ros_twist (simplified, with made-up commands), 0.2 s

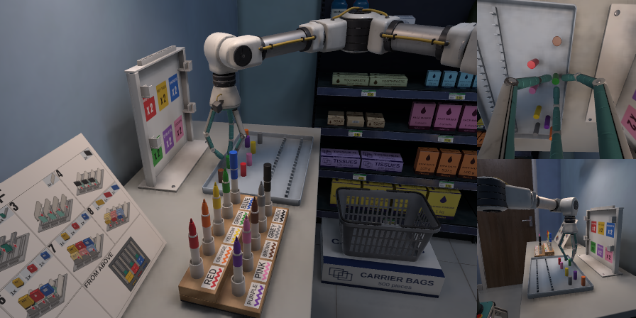R 699 -259 47, 0 0 -100, 88 -47 0, 24, tips 0 -18 200, 16 9 199, -16 9 200. Base. Camera 450 578 487, 22 -86 -46, -97 -24 -3

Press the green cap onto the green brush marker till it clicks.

twist: {linear: {x: 0.000, y: -0.001, z: -0.022}, angular: {x: 0.00, y: 0.00, z: 0.00}}
gripper: {position: 0.015}
thumb: {thumb_x: 0.000, thumb_y: -0.005, thumb_z: -0.002}
index: {index_x: 0.000, index_y: 0.000, index_z: 0.000}
middle: {middle_x: 0.004, middle_y: -0.001, middle_z: -0.005}
cmd_vel: {linear: {x: 0.000, y: 0.000}, angular: {z: 0.00}}
